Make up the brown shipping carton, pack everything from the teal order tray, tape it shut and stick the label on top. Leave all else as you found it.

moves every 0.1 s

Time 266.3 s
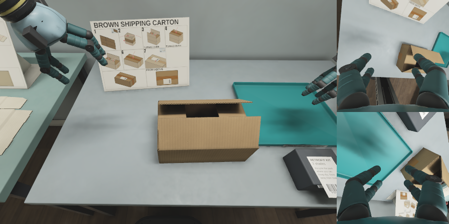C551 R616586340468595503425477438049t519467631i519533631m481533631r481467631e622544263 L445555331529593523590466525089t519552631i519447632m481448632r481553632e381530265 E500552

R562477501491542472500 L434493443506493481500t500479500i500532499m500532498r500468499
R551479499493536477500 L448499447506494483500t500501499i500499499m500498499r500502499
R539483498495529482500 L462502456505496486500
R524489499497519488500 L478502471
Lr500508499
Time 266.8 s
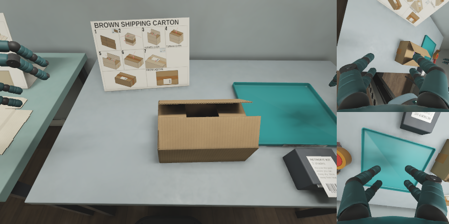C551 R636579341497600500402497479049t519467631i519533631m481533631r481467631e620541268 L425553314546582533578445528083t519550631i519451631m481451631r481549631e372550238 E500552

R506497499 Lt500502500
hold
hold
hold
hold
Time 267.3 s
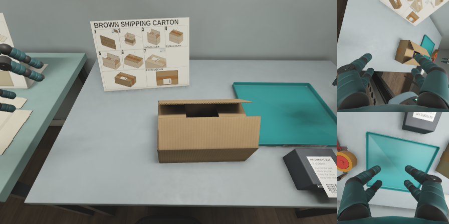C551 R637578341500600500402500483049t519467631i519533631m481533631r481467631e619540268 L424553312547582533578444528088t519552631i519449631m481448631r481552631e372552237 E500552

B500494500
R500500499 B500484500
B500472499
B500461498
B500451498
